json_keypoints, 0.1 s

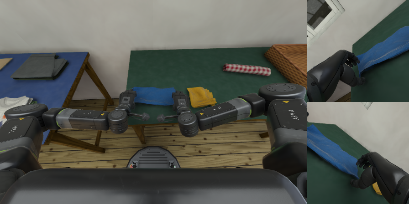R 404 -120 830, 43 -1 -90, 90 -3 43, 51, tips 15 11 124, 21 77 125, 4 78 125, -13 78 121, -28 79 109. L 415 112 830, 42 -1 -91, -90 2 -42, 51, tips 15 -12 125, 21 -77 125, 4 -77 125, -13 -78 122, -28 -80 109. Base. Head 0 54. Camera 98 0 1331, 52 0 -85, 0 -100 0
{"right": {"points": [352.6, -118.5, 938.9, 371.5, -118.8, 815.2, 435.9, -120.9, 845.6], "thumb": [15.0, 11.1, 124.4], "index": [20.8, 77.2, 125.0], "middle": [4.2, 77.5, 125.0], "ring": [-12.8, 78.3, 121.2], "little": [-27.8, 79.4, 109.2]}, "left": {"points": [363.7, 113.2, 939.0, 382.7, 112.4, 815.3, 446.6, 110.7, 845.4], "thumb": [15.0, -11.7, 124.8], "index": [21.2, -77.4, 125.4], "middle": [4.1, -77.4, 125.4], "ring": [-12.7, -77.7, 121.7], "little": [-27.6, -80.0, 108.9]}, "base": [0.0, 0.0, 0.000], "head": [-0.001, 0.949]}

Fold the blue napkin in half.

{"right": {"points": [352.8, -117.8, 966.3, 368.8, -118.5, 841.4, 438.3, -118.1, 873.8], "thumb": [14.6, 7.7, 124.6], "index": [20.9, 77.8, 125.0], "middle": [3.9, 77.9, 124.7], "ring": [-12.9, 78.3, 121.1], "little": [-27.5, 79.4, 109.4]}, "left": {"points": [368.6, 113.2, 966.2, 383.9, 112.3, 841.0, 454.1, 107.3, 873.6], "thumb": [14.4, -6.9, 124.7], "index": [20.9, -77.2, 125.3], "middle": [4.0, -77.7, 125.5], "ring": [-13.0, -78.3, 121.2], "little": [-27.9, -80.1, 109.7]}}
